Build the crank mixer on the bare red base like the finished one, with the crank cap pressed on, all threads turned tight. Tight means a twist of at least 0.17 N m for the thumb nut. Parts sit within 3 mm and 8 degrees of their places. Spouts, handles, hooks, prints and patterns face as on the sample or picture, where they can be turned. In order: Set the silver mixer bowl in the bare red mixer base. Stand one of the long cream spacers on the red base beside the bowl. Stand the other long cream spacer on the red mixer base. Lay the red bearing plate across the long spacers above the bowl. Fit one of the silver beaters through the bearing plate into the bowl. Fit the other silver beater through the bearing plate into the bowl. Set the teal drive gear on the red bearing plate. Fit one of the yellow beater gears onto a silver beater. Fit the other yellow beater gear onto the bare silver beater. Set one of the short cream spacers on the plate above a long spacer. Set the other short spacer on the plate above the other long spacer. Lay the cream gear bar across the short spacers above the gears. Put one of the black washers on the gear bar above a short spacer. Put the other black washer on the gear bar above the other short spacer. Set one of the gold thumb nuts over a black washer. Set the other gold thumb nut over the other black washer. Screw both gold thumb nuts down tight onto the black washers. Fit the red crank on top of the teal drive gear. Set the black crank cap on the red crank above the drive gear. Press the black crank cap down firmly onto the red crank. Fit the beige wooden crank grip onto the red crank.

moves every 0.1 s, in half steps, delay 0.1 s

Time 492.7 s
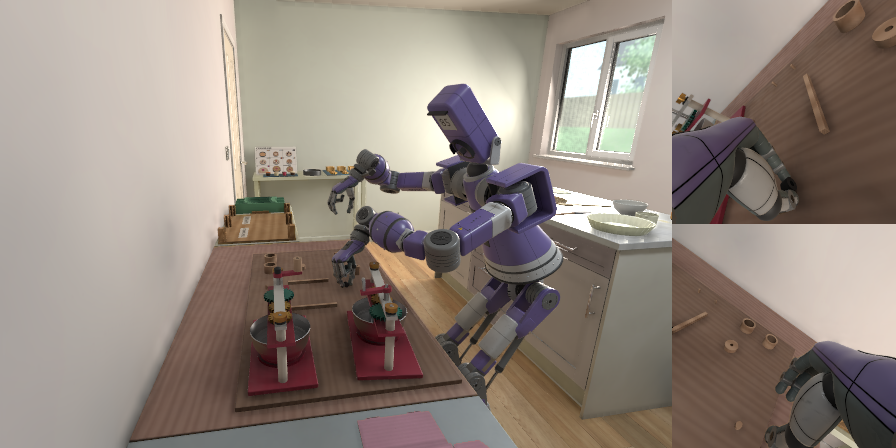C515 R506584605500600500402500482038t515520624i524573625m506573626r490540566e563567671 L509625523512597479588500548004t515467624i515440626m507456567r490459559e574584488

hold
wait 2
L500502500t500496499i500504499
Lt500499500i500501500
Lt500501500i500499500
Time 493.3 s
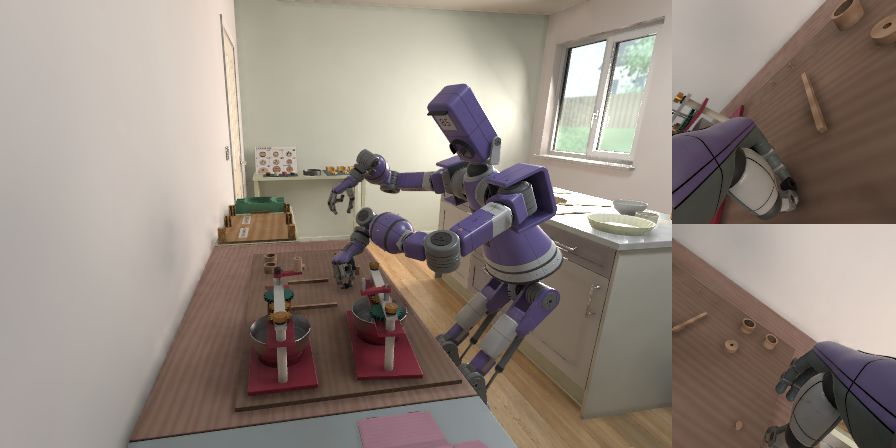C515 R506584605500600500402500482038t515520624i524573625m506573626r490540566e563567671 L509626523511597479588500547004t515467624i515440626m507456567r490459559e575585488

Lt500501500i500498500
Lt500502500i500497500
Lt500502500i499497500
Lt500505500i499492500m500500501r500500501
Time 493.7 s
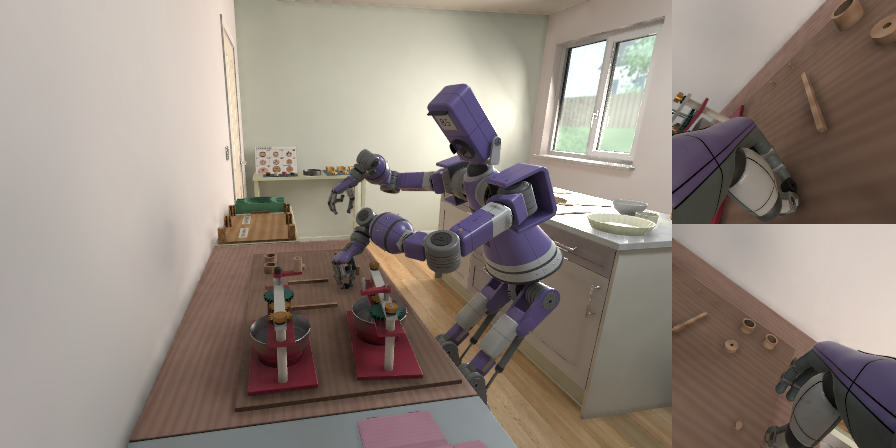C515 R506584605500600500402500482038t515520624i524573625m506573626r490540566e563567671 L509626523511597479588500547007t515469624i516439625m507456567r490459559e575585488

Lt500505500i499490500m500501503r500501504
Li499491500m500500505r500501505
Li500494500m500500505r500501505
Lm499499503
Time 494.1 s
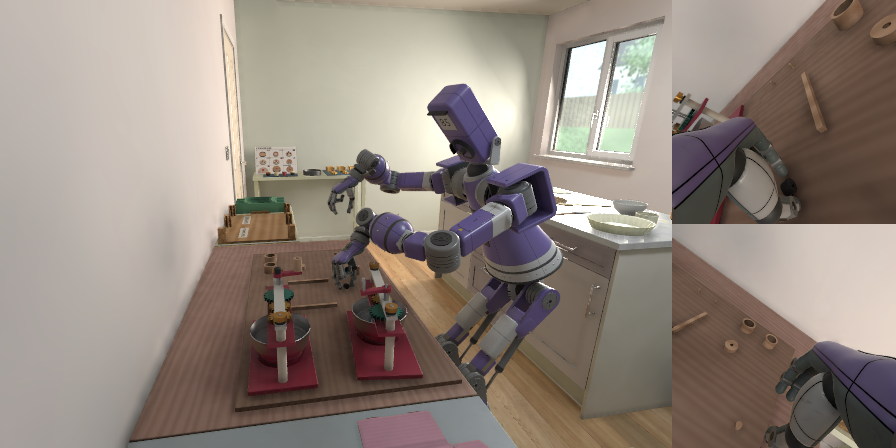C515 R506584605500600500402500482038t515520624i524573625m506573626r490540566e563567671 L509626523512597479588500547016t515474624i515430625m507457570r490460563e575585488

L501498498505500503500t501502500m499500502
L502498496513500506500t501498500i501502500
L503496495522500511500t501492499i501507499m500500499r500499498e524504465
L503496495528500516500t501489498i501510498m500500497r500500497
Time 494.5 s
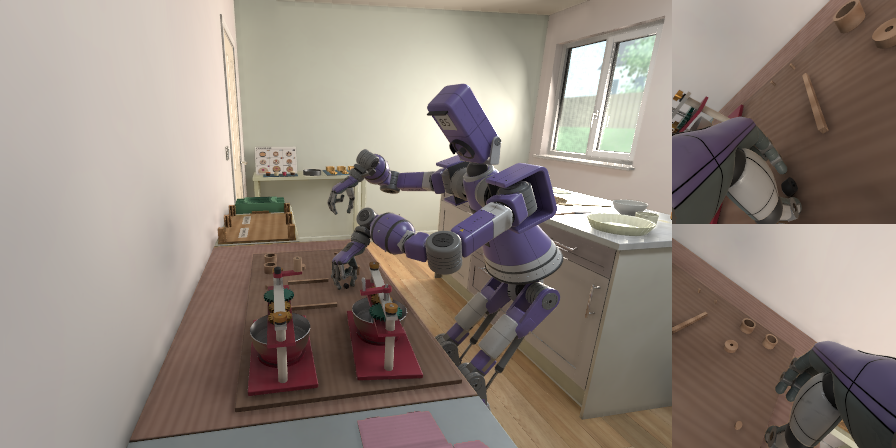C515 R506584605500600499402500482038t515520624i524573625m506573626r490540566e563567671 L509626523509598484588500547016t515474624i516429625m506457573r490460565e577586484

L503496495531500518500t499503501i499501501m500500502r500500501
L505500494536500518500t499507501m500500502
L504500493536500518500i499497501
L504500493535500519500m500500501
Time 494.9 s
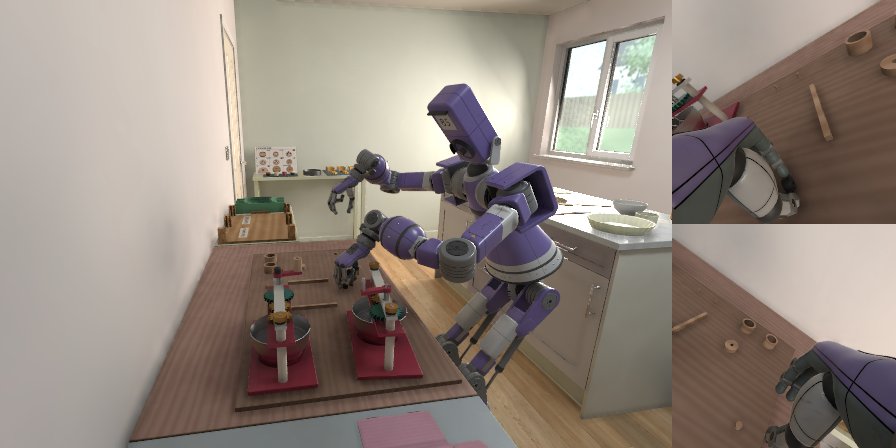C515 R506584605500600499402500482038t515520624i524573625m506573626r490540566e563567671 L509625523496600507588500547015t515473624i515431626m506457573r490460566e586589475

L504502493535500519500
L504502493537500520500e555514460
L504504493538500519500
L504504493538500519500
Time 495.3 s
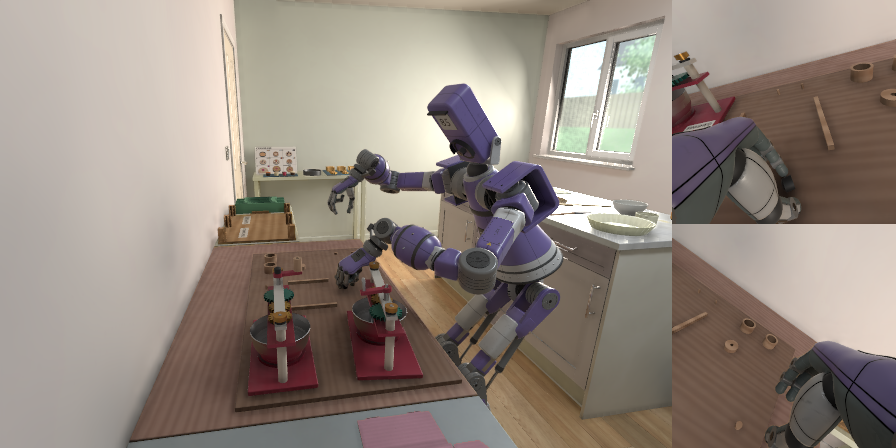C515 R506584605500600499402500482038t515520624i524573625m506573626r490540566e563567671 L509625523483593532588500547016t515475624i515431625m506457574r490460566e597592468

L503506495536500518500
L503506495533500519500
L503504495530500517500
L502502496524500514500
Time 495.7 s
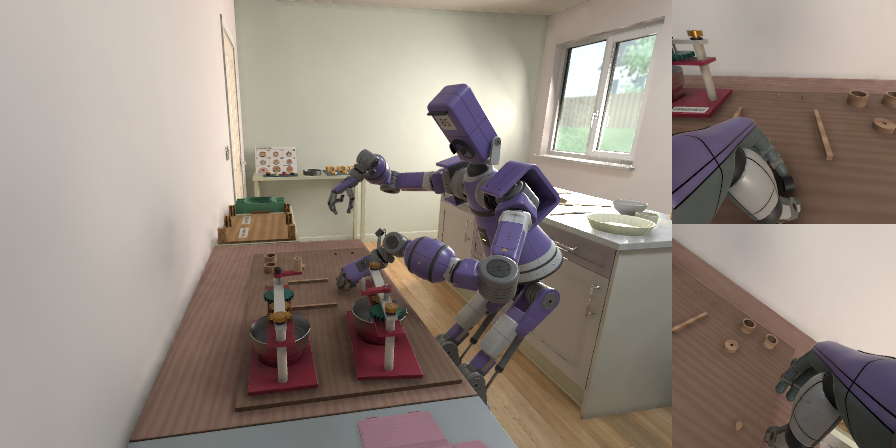C515 R506584605500600499402500482038t515520624i524573625m506573626r490540566e563567671 L509626522472580553588500547016t515475624i515431625m506457574r490460566e607596464

L501502498520500510500
L501502498513498506500
L501502498
L500502500502500501500
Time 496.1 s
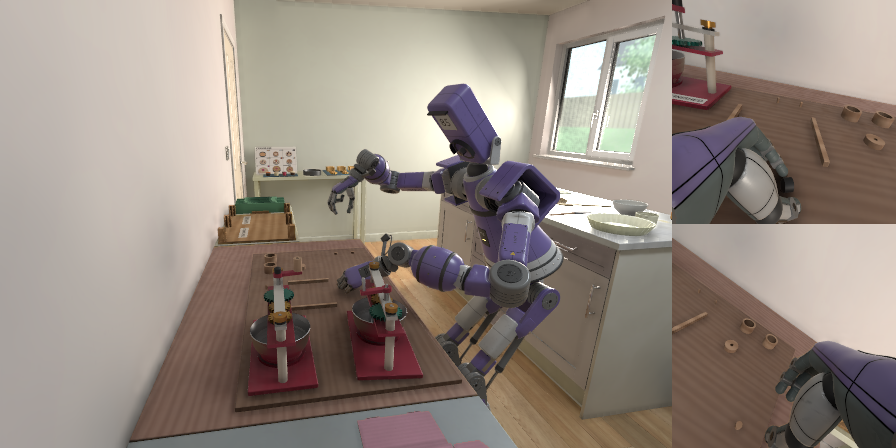C515 R506584605500600499402500482038t515520624i524573625m506573626r490540566e563567671 L510625522467572562588500547016t515475624i515431625m506457574r490460566e611597463

L500500500
hold
L500500500
L497502501500502500500
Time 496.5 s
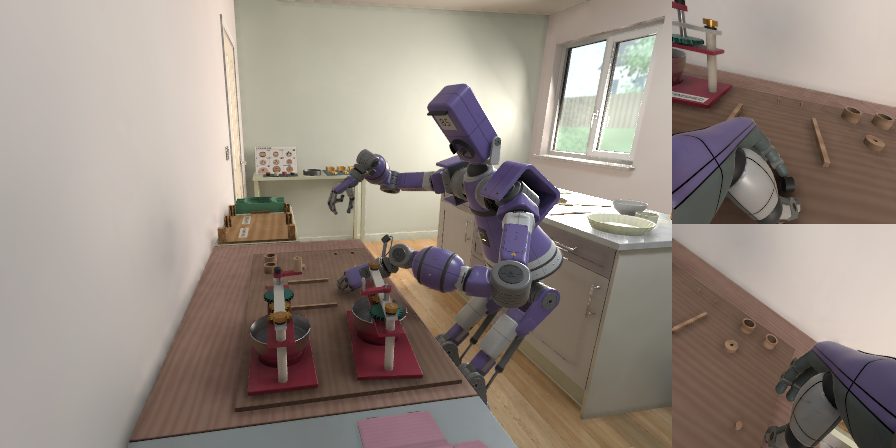C515 R506584605500600500402500482038t515520624i524573625m506573626r490540566e563567671 L510626522467571562588500547016t515475624i515431625m506457574r490460566e611597463

L494506499
L494506499501504503500
L494506499
L496506500500502500500
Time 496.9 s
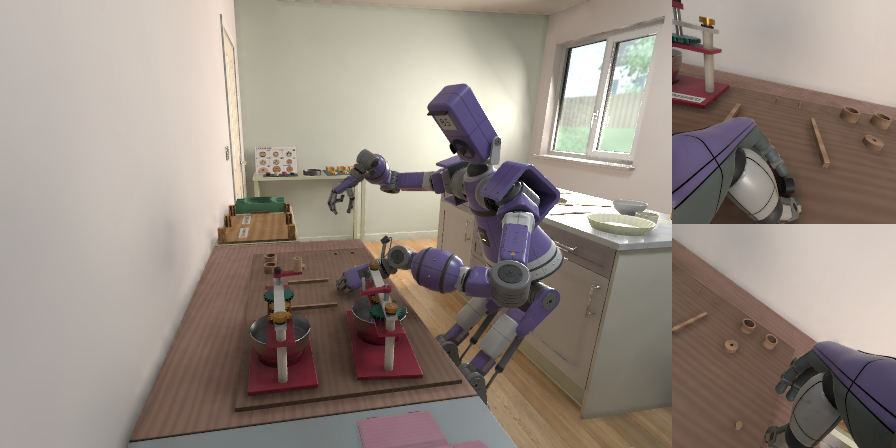C515 R506584605500600500402500482038t515520624i524573625m506573626r490540566e563567671 L509626522467570563589500545017t516476624i515431625m506457574r490460566e611597463

hold
hold
Lt499496500i500502500
Lt499494500i500504500
hold
